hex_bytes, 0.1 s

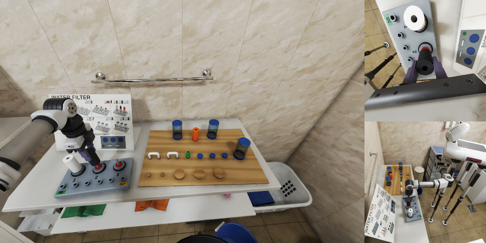R -382 469 366, 0 100 -1, -14 1 99, 36. Base. Head 20 39. Camera 1428, 0 63 78, 100 0 0

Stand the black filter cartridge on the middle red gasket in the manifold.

7FE80685E800800800BDE800800800800800
